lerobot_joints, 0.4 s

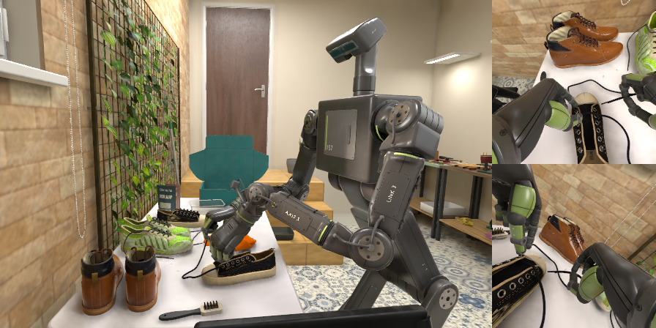R joints 1 26 -29 112 -4 -39 37, 478 -123 80, 42 19 -89, 88 16 45, 0, tips 18 38 106, 19 52 108, 7 45 63, -10 43 56, -22 42 52. L joints 24 11 -44 102 11 -82 72, 458 -10 84, -9 -43 -90, -95 -25 21, 6, tips 15 -32 124, 16 -61 126, 6 -44 75, -10 -40 66, -21 -39 60. Torso joints 453. Base. Camera 643 811 467, -29 -95 -13, -96 29 2
{"right_j1.pos": 0.7, "right_j2.pos": 26.0, "right_j3.pos": -28.7, "right_j4.pos": 111.6, "right_j5.pos": -4.3, "right_j6.pos": -39.0, "right_j7.pos": 36.9, "right_grip.pos": 0, "right_thumb_x.pos": 17.9, "right_thumb_y.pos": 37.9, "right_thumb_z.pos": 106.5, "right_index_x.pos": 19.3, "right_index_y.pos": 51.6, "right_index_z.pos": 108.1, "right_middle_x.pos": 6.5, "right_middle_y.pos": 44.7, "right_middle_z.pos": 63.2, "right_ring_x.pos": -10.0, "right_ring_y.pos": 42.8, "right_ring_z.pos": 56.3, "right_little_x.pos": -21.8, "right_little_y.pos": 41.8, "right_little_z.pos": 51.5, "left_j1.pos": 23.9, "left_j2.pos": 11.3, "left_j3.pos": -43.9, "left_j4.pos": 102.3, "left_j5.pos": 11.5, "left_j6.pos": -81.7, "left_j7.pos": 71.9, "left_grip.pos": 6, "left_thumb_x.pos": 15.1, "left_thumb_y.pos": -31.6, "left_thumb_z.pos": 124.4, "left_index_x.pos": 15.5, "left_index_y.pos": -61.0, "left_index_z.pos": 125.6, "left_middle_x.pos": 6.2, "left_middle_y.pos": -43.6, "left_middle_z.pos": 74.7, "left_ring_x.pos": -10.1, "left_ring_y.pos": -39.9, "left_ring_z.pos": 66.4, "left_little_x.pos": -21.3, "left_little_y.pos": -38.9, "left_little_z.pos": 59.8, "t1.pos": 452.7, "forward.pos": 0.0, "left.pos": 0.0, "turn_left.pos": 0.0}

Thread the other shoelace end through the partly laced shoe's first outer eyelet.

{"right_j1.pos": 0.7, "right_j2.pos": 26.0, "right_j3.pos": -28.8, "right_j4.pos": 111.6, "right_j5.pos": -4.3, "right_j6.pos": -39.0, "right_j7.pos": 36.8, "right_grip.pos": 0, "right_thumb_x.pos": 17.9, "right_thumb_y.pos": 41.1, "right_thumb_z.pos": 104.5, "right_index_x.pos": 20.2, "right_index_y.pos": 48.6, "right_index_z.pos": 106.1, "right_middle_x.pos": 6.5, "right_middle_y.pos": 44.6, "right_middle_z.pos": 66.5, "right_ring_x.pos": -9.9, "right_ring_y.pos": 41.8, "right_ring_z.pos": 58.9, "right_little_x.pos": -21.1, "right_little_y.pos": 40.8, "right_little_z.pos": 53.4, "left_j1.pos": 23.9, "left_j2.pos": 11.3, "left_j3.pos": -43.9, "left_j4.pos": 102.3, "left_j5.pos": 11.5, "left_j6.pos": -81.7, "left_j7.pos": 71.9, "left_grip.pos": 6, "left_thumb_x.pos": 14.9, "left_thumb_y.pos": -31.6, "left_thumb_z.pos": 124.5, "left_index_x.pos": 15.4, "left_index_y.pos": -61.2, "left_index_z.pos": 125.7, "left_middle_x.pos": 6.1, "left_middle_y.pos": -43.6, "left_middle_z.pos": 74.8, "left_ring_x.pos": -10.2, "left_ring_y.pos": -40.1, "left_ring_z.pos": 66.9, "left_little_x.pos": -20.7, "left_little_y.pos": -39.0, "left_little_z.pos": 60.2, "t1.pos": 452.7, "forward.pos": -0.2, "left.pos": -0.1, "turn_left.pos": 0.0}
